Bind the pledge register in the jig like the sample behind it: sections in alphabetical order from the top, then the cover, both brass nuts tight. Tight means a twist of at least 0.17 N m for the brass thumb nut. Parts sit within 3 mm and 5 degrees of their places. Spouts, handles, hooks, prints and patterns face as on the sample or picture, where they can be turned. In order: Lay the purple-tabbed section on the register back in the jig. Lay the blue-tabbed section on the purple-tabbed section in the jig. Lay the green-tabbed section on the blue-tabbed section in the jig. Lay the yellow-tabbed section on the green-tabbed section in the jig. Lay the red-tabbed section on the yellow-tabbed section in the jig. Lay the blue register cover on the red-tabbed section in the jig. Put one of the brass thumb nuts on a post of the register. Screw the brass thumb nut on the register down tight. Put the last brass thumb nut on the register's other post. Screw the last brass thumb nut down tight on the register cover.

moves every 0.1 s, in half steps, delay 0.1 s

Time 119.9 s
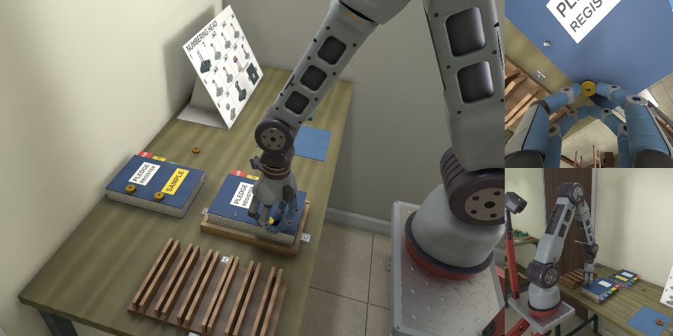C540 R525666395503600493593499536018t518483647i518517647m482506642r482495642e567521390

R486500498500610502500
R490500501500576500500
R496500500500530500500i499478490
hold
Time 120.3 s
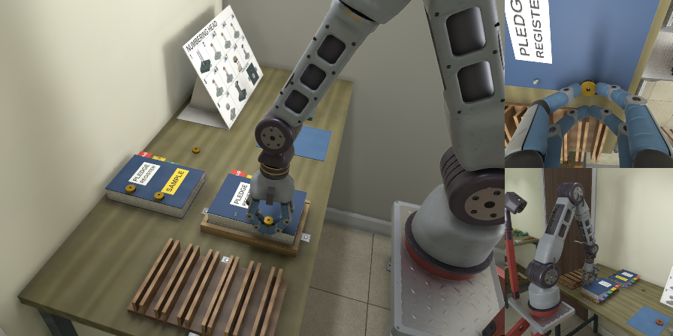C540 R522666395499600493598500482018t518483647i518517647m482506642r482495642e567521390

hold
R502500500500496500500t500510497i499486495m500494498r500506498
R502500500500492500500t500502500i500497500m500499500r500501500
R502498500500490500500t500499500i500501500m500501500r500499500
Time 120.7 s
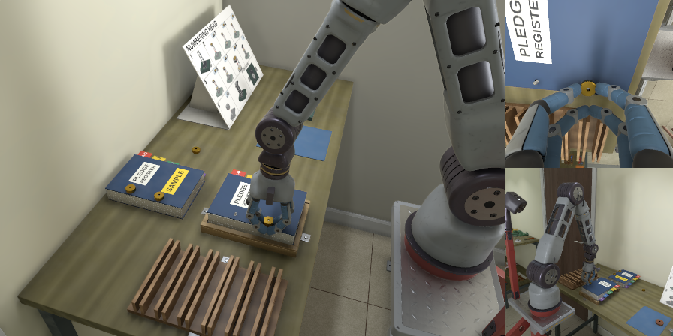C540 R523666395499600493599500485019t518482648i518517647m482507643r482494643e567521390

R502498500500486500500
R506500501500466500500t500500499i500501499m500501499r500499499
R508500501500440500500t500500499
R512498501500414498500t500497499i500504500m500504500r500496500
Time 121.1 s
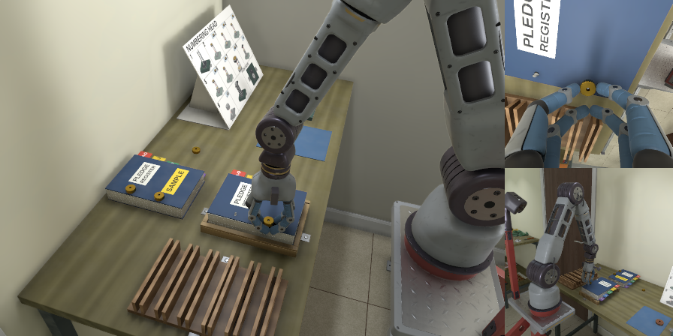C540 R524666395501600492599500512023t518480647i518519647m482508642r482493643e567521390

R514496504500396498500t500493499i500507500m500512502r500488502
R513498508500388500500m500514503r500485503
R511498511500386500500t500497500i500503500m500512503r500488503
R508500513500386500500i500501500m500507502r500492502
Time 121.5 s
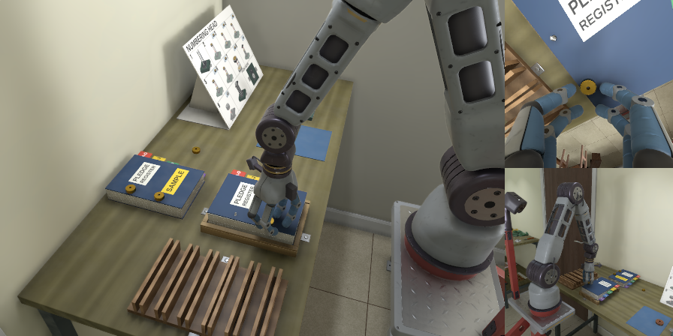C540 R527665396506600496559500580036t518473646i518525647m482521645r482479645e567521389

R506500515500386500500t500501500m500504501
R502500516500386500500m500502501
R498500516500386500500
R494500515502386500500
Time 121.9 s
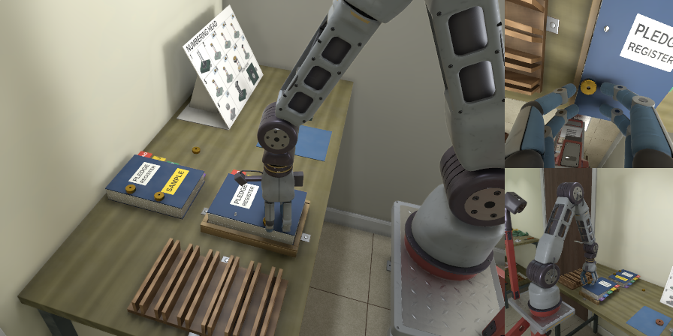C540 R527665400507600502477500597035t518474646i518525647m482525647r482475646e567521389

R492500513502386500500
R491500511500386500500
R489500511500386500500
R485500506500386500500
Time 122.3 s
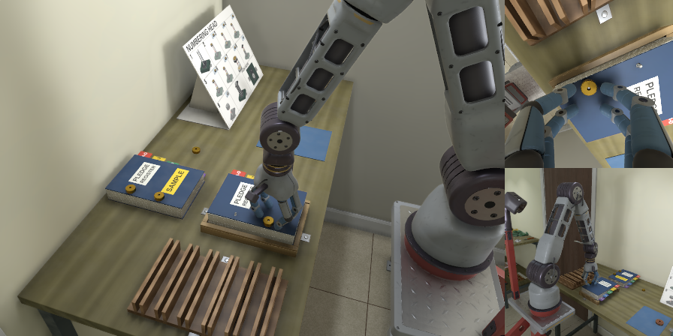C540 R525665403503600507411500546035t518474646i518525647m482525647r482475646e568521389

R483500504502386500500
R484500500502388500500
R486498496500392500500
R487500494500394498500
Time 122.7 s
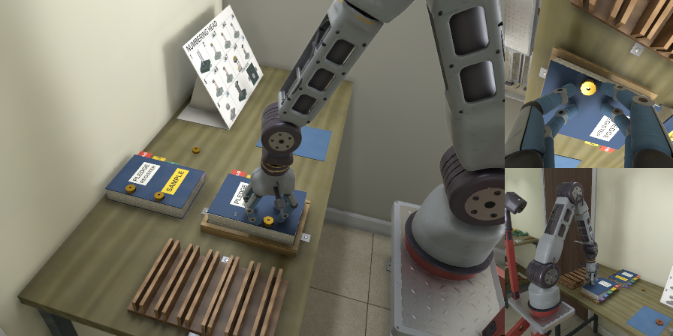C540 R522665403497600507406499465035t518474646i518525647m482525647r482475646e568520389

R487500492502396500500
R489500489500398500500
R493498489500398500500
R493500489500400500500
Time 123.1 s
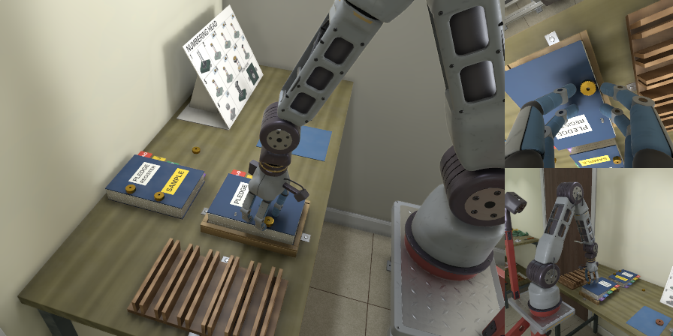C540 R519665401493600503458499409035t518474646i518525647m482525647r482475646e568521389

R498502488502400500500
R500502486502400500500
R504502484500398500500
R506502487500396498500
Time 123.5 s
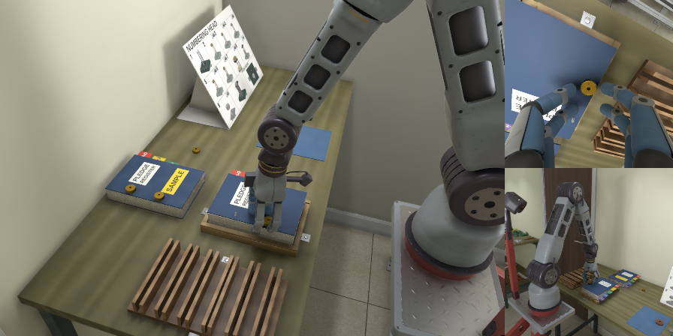C540 R519665398493600497532500405035t518474646i518525647m482525647r482475646e568521390

R507502489500394498500
R509500489500396500500
R507500493500428500500
R504500497500470500500
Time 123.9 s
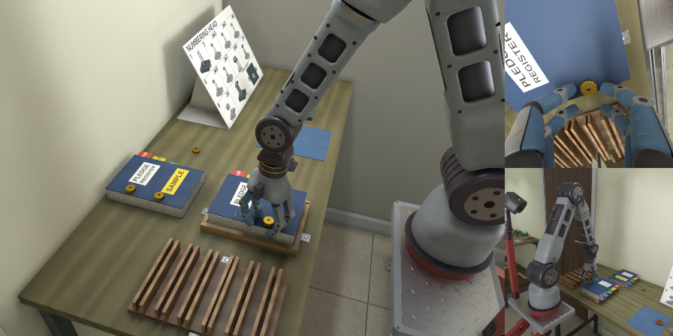C540 R521665395496600493585500447035t518474646i518525647m482525647r482475646e567521390

hold
hold
R500500502500504500500i500499500m500499500
R498502502502508500500t500504500i500495500m500495500r500504500
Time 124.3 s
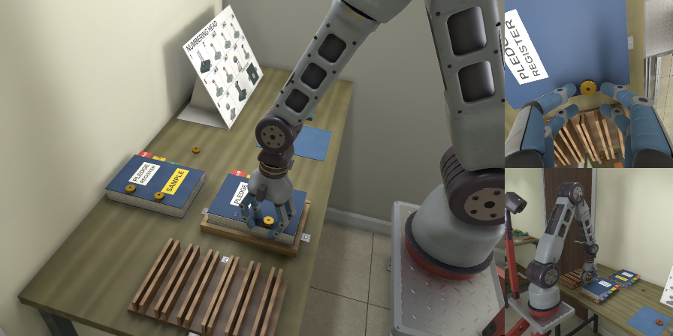C540 R521666395496600493586500449035t518474646i518525647m482525647r482475646e567521390

R498502500502510500500t500507500i500492500m500492500r500507500
R498500500500510500500t500510500i500489500m500490500r500510500
R500500502500510500500t500507500i500495500m500495500r500504500
R498500502500514500500t500499500i500499499m500495500r500504500
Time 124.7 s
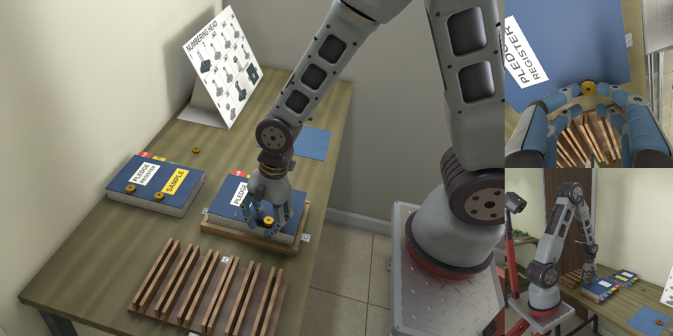C540 R521666395496600494582500443021t518482647i518519648m482516647r482483646e567521390

R498500504500534500500t500503499i500493498m500496499r500503499
R495500505500560500500t500509496i500485494m500489495r500511496
R493500509500582500500t500515494i500478491m500482491r500517492
R493500511500596502500t500516493i500477490m500483492r500517492
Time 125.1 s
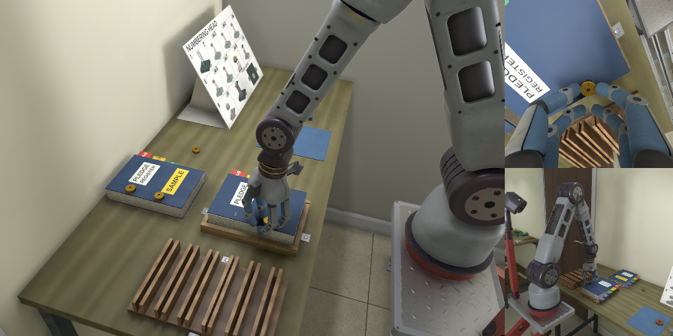C540 R519666397494600496552500414019t518482646i518517647m482506643r482493643e567521390

R494500513500600502500m500489495r500511495
R496498514498600500500
R500500514498600500500
R502500514500598500500
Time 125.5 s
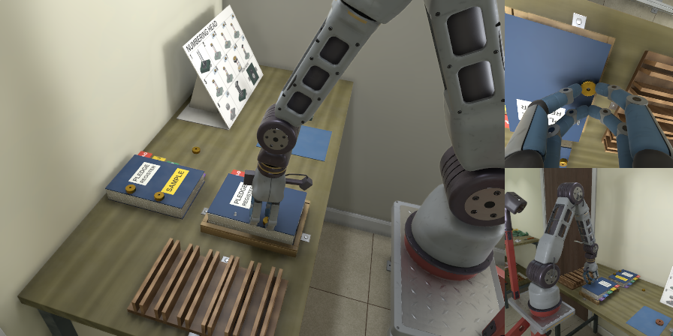C540 R519666400493600501479500402018t518483646i518517647m482505642r482493643e567521390

R504498513500598500500
R509498511500602500500
R511500509500604500500
R513500508500606500500
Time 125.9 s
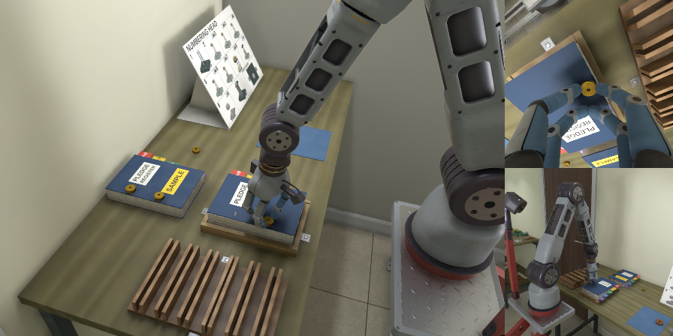C540 R521666403496600506418500443018t518483646i518517647m482505642r482493643e567521389

R513498506500608500500
R516498502500610500500
R516500500498612500500
R517500496498614502500
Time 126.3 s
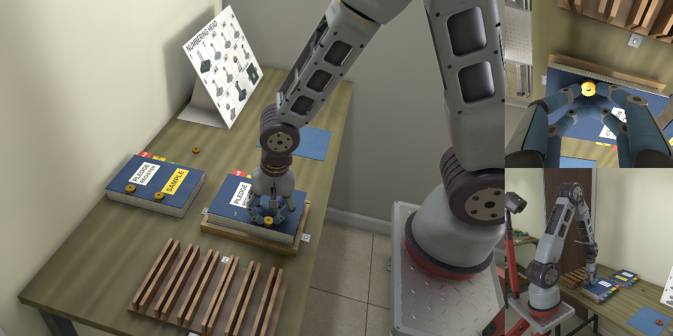C540 R524666403502600507402500522018t518483646i518517647m482505642r482493643e567521389

R515500494500614500500
R513498492500614500500
R510500487500614500500
R508500487500614500500
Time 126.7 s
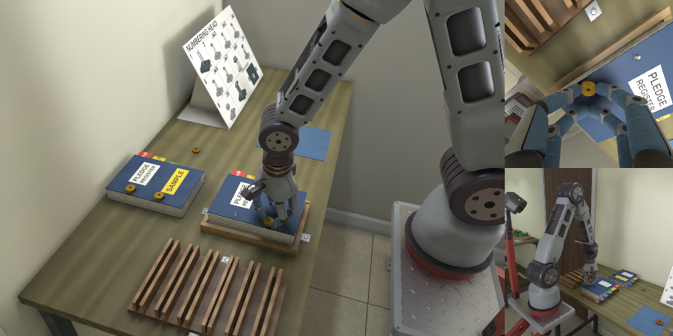C540 R527666401506600504453500588018t518483646i518517647m482505642r482493643e567521389

R504500484500614500500
R500498484500614502500
R498498484500614502500
R496498485498614500500
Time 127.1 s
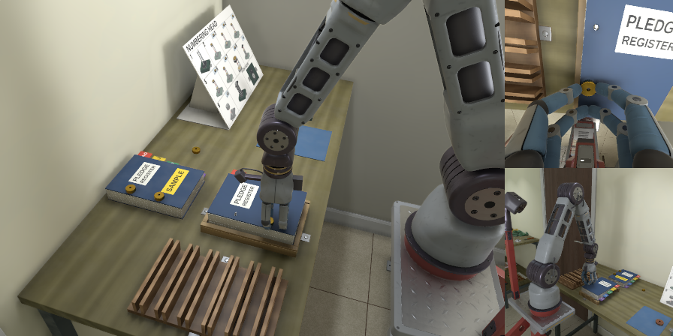C540 R527666397507600498536500593018t518483646i518517647m482505642r482493643e567521389

R492500487498612500500
R489500491500612500500
R487498492500614500500
R485498494500614500500
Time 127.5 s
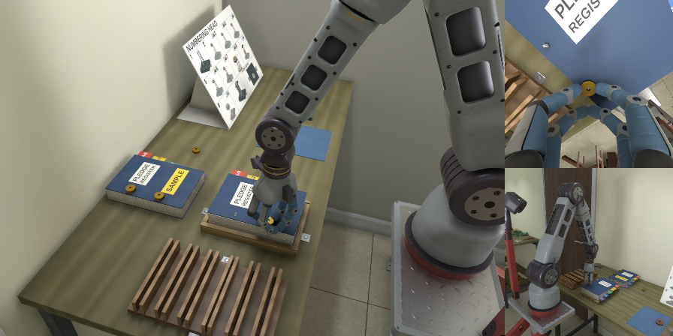C540 R525666395503600493594500534018t518483646i518517647m482505642r482493643e567521390

R484500498500608502500
R490500499500570502500
R496498500500526500500
hold
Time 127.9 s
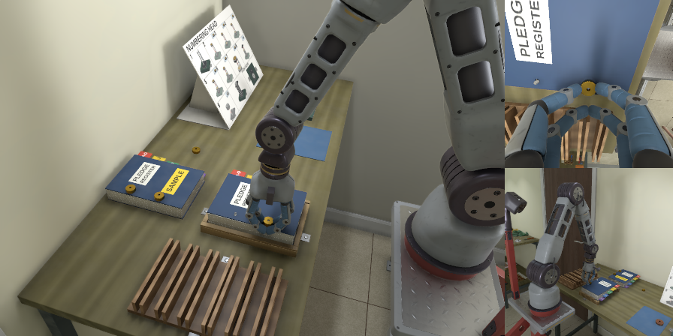C540 R522666395499600493598500482018t518483646i518517647m482505642r482493643e567521390

hold
R502500500500496500500t501512496i499481493m500492497r500508497
R502500500500492500500t500505499i500493498m500497499r500503499
R502498500500490500500t499500500i500501500m500500499r500500499
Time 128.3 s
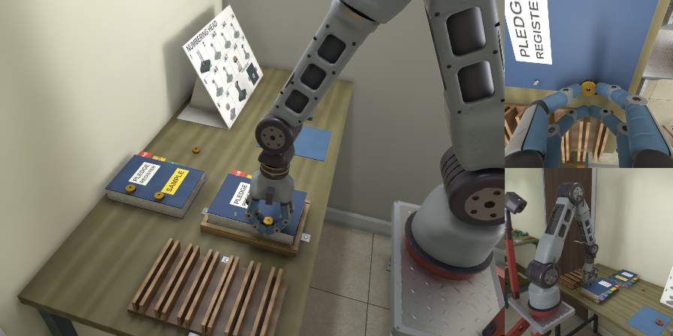C540 R522666395499600492599500484019t518482646i518517647m482505643r482493643e567521390

R502498500500486500500t500500499m500501500r500499500
R506498501500466500500t500500499
R510498501502440500500t500499500i500500499m500501500r500499500
R512498501502418500500t500498500i500502500m500502500r500498500
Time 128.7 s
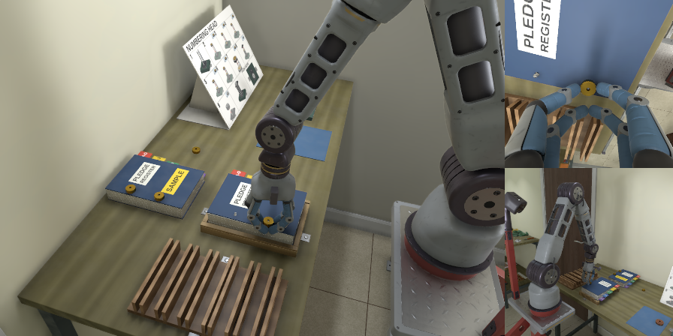C540 R524665395500600493599500511023t518480646i518519647m482507643r482491643e567521390

R512498503500404498500t500493500i500506500m500510501r500491501
R511500507500400498500t500492500i500506500m500515503r500487503
R511500509500400500500t500496500m500514503r500488503
R509500511500398500500m500510502r500491502
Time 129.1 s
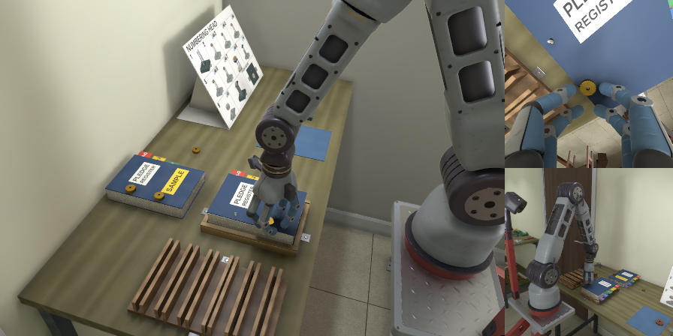C540 R526665396505600495566500575036t518473646i518524647m482520645r482480646e567521390

R506500513500398500500t500502500i500501500
R504500513500398500500m500503501
R502500514500398500500
R498500514502398500500r500499500
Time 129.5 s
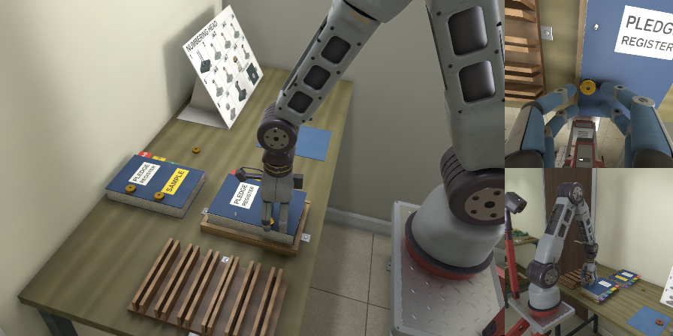C540 R527665399507600500495500600034t518475646i518525647m482525647r482476646e567521390

R496500514502398500500
R493500511500398500500
R491502511500398500500
R489502509500398500500
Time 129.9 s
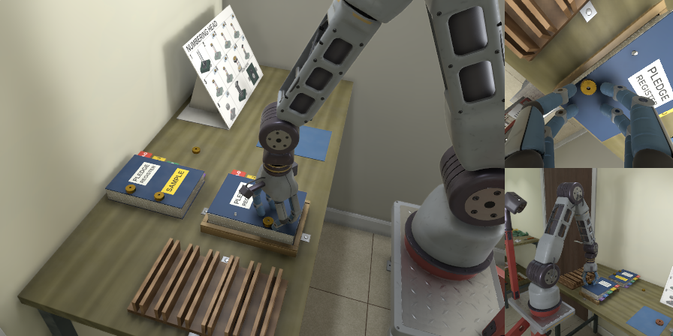C540 R526665402505600505427500568034t518475646i518525647m482525647r482475646e567521389

R487502506502398498500
R485502504502400500500
R488500502500406500500
R492498501500440500500
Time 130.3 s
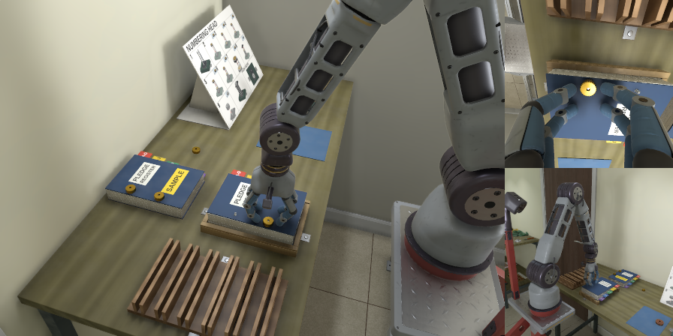C540 R523666403500600507400500500034t518475646i518525647m482525647r482475646e567521389

R496500500
R500500500
hold
Rt500501500i500498500m500498500r500501500
R502502500500504500500t500505500i500495500m500494500r500504500
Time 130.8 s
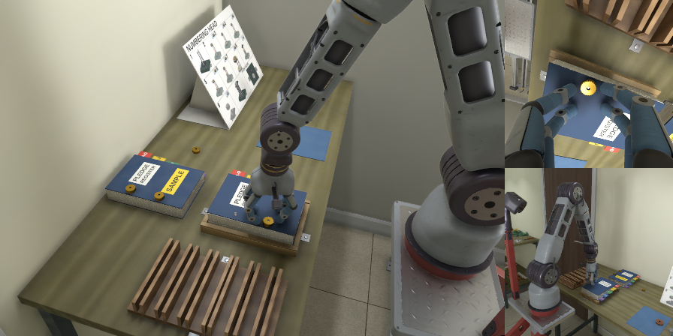C540 R523666403499600507400500491034t518475646i518525647m482525647r482475646e567521389

R502504500500508500500t500508500i500491500m500491500r500508500
R502504500500510500500t500510500i500490500r500510500
R502502500500508500500t500504500i500495500m500494500r500504500
R502500500500508500500t500499500i500500499m500495500r500504501
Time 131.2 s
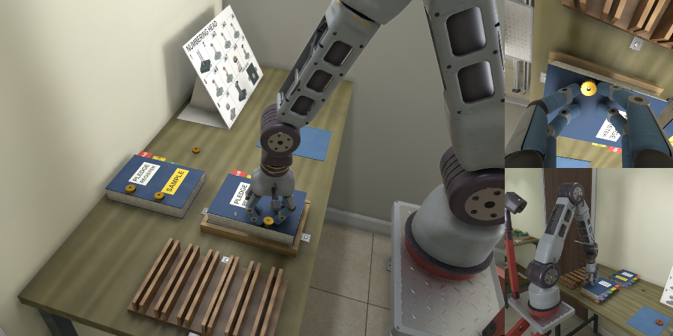C540 R523666403499600507400500496021t518482647i518519647m482517647r482483646e567521390

R502500500500514498500t500505498i500492497m500495498r500504498
R504500500500536498500t500512495i500482493m500486493r500514494
R508500499500560500500t500519492i500473488m500479489r500522489
R510500497500580502500t500519492i500472487m500481490r500519490
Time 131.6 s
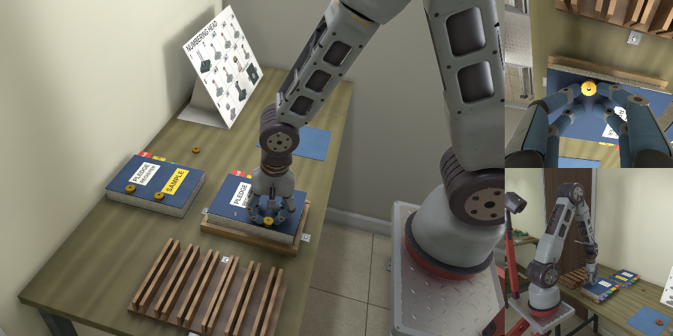C540 R524666403502600507401501517019t518483646i518518646m482506643r482492643e566521390

R513500496500594500500m500486493r500515493
R513500492500600500500r500514493
R511500489500602500500
R507500489500602500500t501519492
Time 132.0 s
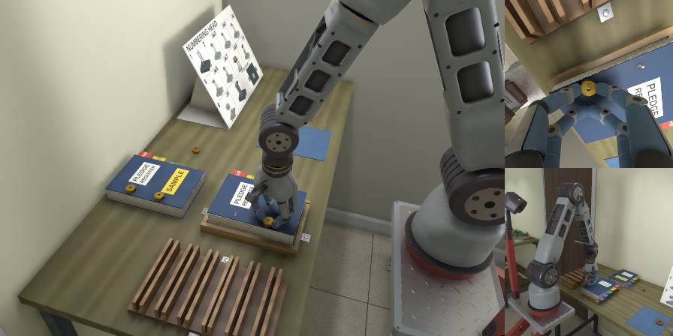C540 R527666402506600505436500577018t518483646i518517646m482505642r482494642e566521389

R505500489500602500500
R504500486500602502500
R500500486500602502500
R498500488498602500500
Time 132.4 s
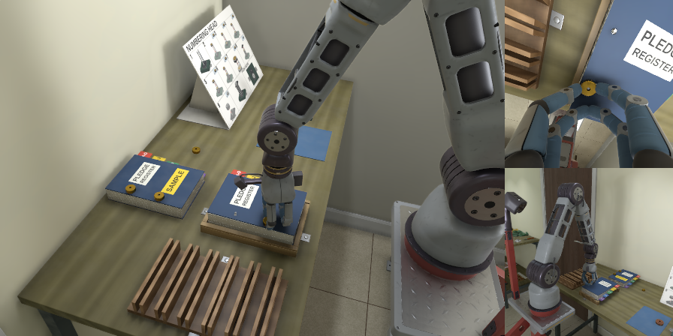C540 R528666399507600500507500600018t518483646i518517646m482505642r482494642e567521390

R495500489498596500500
R497500494500560500500
hold
hold
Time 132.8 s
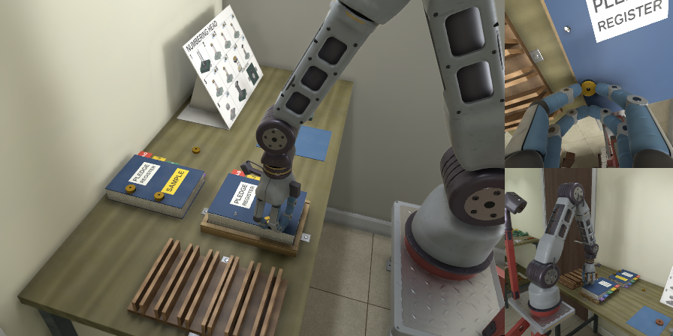C540 R527666397506600495558500581018t518483646i518517646m482505642r482494642e566521390

hold
R500500500500498500500t500510496i500486495m500493497r500507497
R502500500500494500500t499500500i500499500m500499500r500501500
R502498502500492500500t500499500i500501500m500501500r500499500
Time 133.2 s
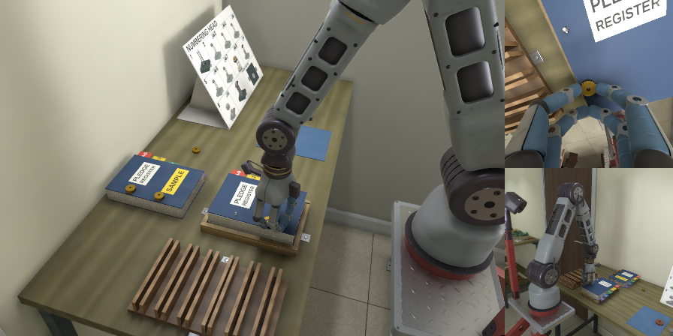C540 R527666397506600495557500582019t518483646i518517647m482505642r482494643e567521390

R502498502500486500500
R501498504500464500500t501500499m500501499r500500499
R503498508500440500500i500501500r500499500
R503498510500418500500t500496499i500504499m500505500r500495500
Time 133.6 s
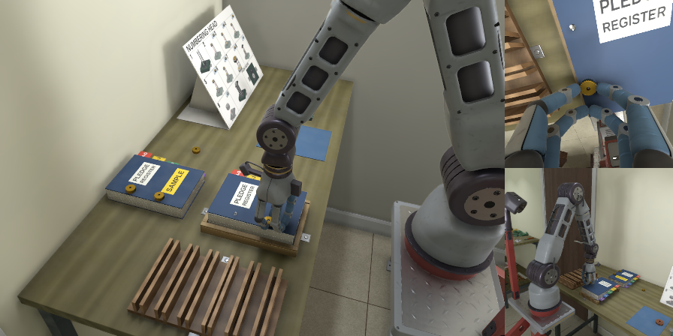C540 R527666397507600497539500592023t518480646i518519647m482507642r482492643e567521390

R501498512502404500500t500492500i500508499m500513503r500487502
R498498514502398500500i500506500m500515504r500486503
R496498514500398500500t500498500i500503500m500512503r500489503
R494500513500398500500m500507502r500493502
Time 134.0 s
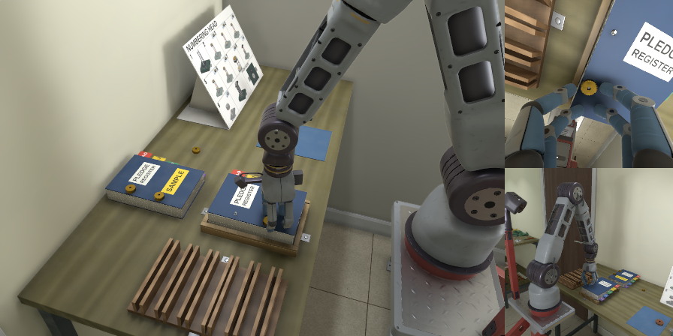C540 R527665400507600502468500595037t518473646i518526646m482520645r482480645e567521390

R490502513500396500500m500504501
R489502509500396498500
R487502506502396500500
R485502504502398500500m500501500
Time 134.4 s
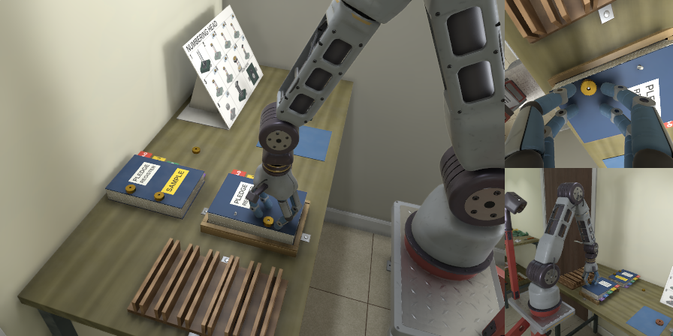C540 R525666403504600506411501545035t518474646i518526646m482525647r482475646e567521389

R486500502500404500500
R492500501500440500500
R498500500500480500500
hold
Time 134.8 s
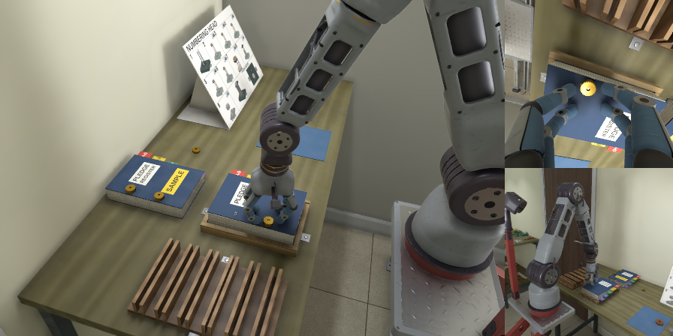C540 R523666404499600507400500491035t518474646i518526646m482525647r482475646e567521390

R500500500500500500500
Ri500499500m500498500r500501500
R502502502500504500500t500504500i500496500m500495500r500505500
R502502502500508500500t500507500i500492500m500492500r500508500
R502502500500510500500t500510500i500490500m500490500r500510500
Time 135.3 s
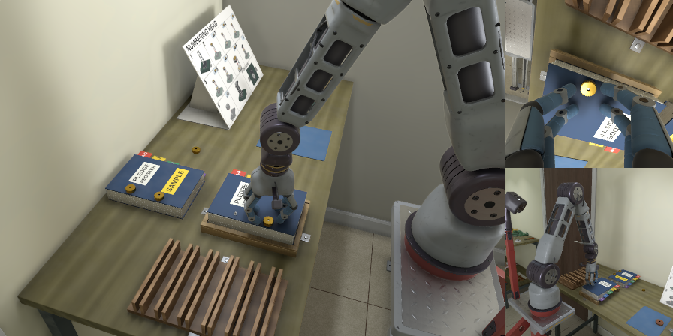C540 R523666404500600507400500493031t518476646i518523646m482522647r482478646e567521390

R502500500500510500500t500510500i500490500m500495500r500505500
R502500500500510500500t500499500i500501500m500495500r500505500
R500500500500508500500t500505498i500491497m500492497r500508497
R500502500500508500500t500519491i500472486m500474487r500525487
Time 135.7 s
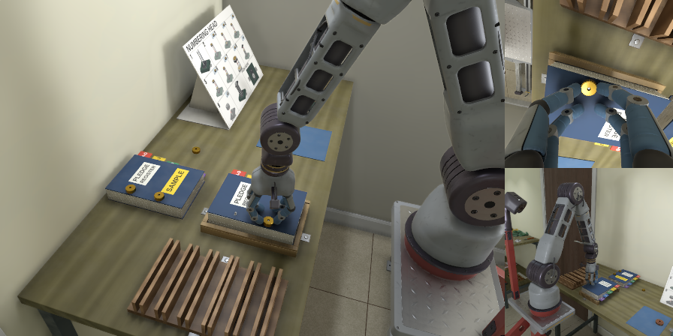C540 R523666404500600507400500500022t518481647i518519647m482514647r482486646e567521390

R502502500500510500500t500530484i500458475m500462475r500537476
R502500500500510500500t500533481i500456470m500466475r500534475
R502500500500512500500t500533481i500455470r500533476
R502500500500522500500
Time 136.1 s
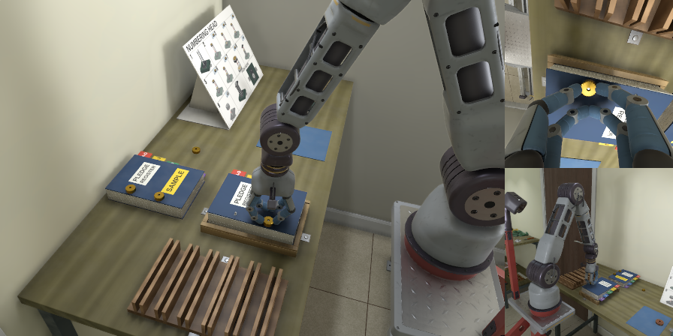C540 R524666404501600507400500507017t518484646i518517646m482505642r482495642e566521390

R504498499500536500500
R506498499500552500500
R508500497500562500500
R508500497500566500500
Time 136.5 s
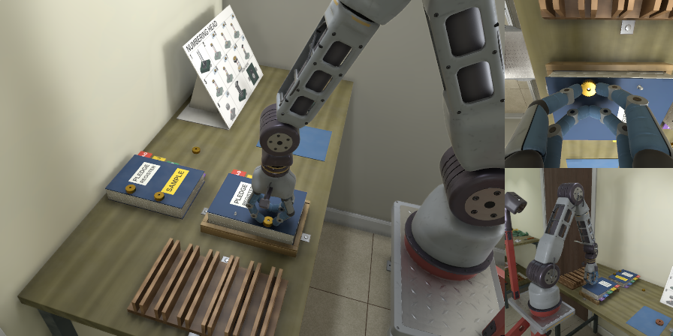C540 R525666403503600507407500537017t518484646i518517646m482505642r482495642e566521390

R509500495500568500500
R509500495500568500500
R507498495500568500500
R507498493500570500500
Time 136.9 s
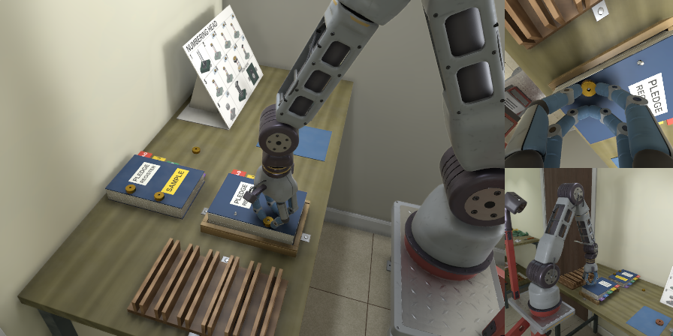C540 R527666402506600505436500577017t517484646i518517646m482505642r482495642e566521390

R505500493500570500500
R503500492500568500500
R503498492500568502500
R501500490500570502500
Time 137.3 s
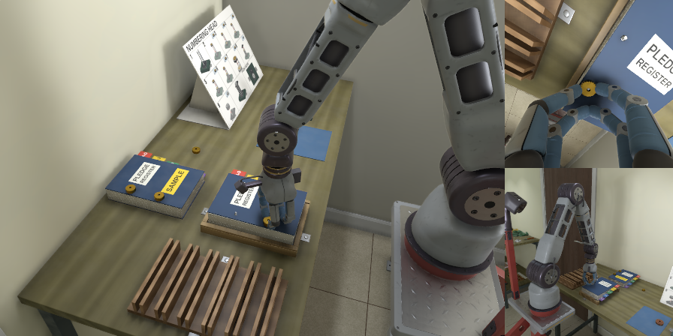C540 R527666400508600502482500598017t517484646i518517646m482505642r482495642e566521390

R501500492498570500500
R499498492498570500500
R499498492500570500500i499456471
R497500492500570500500i499456471
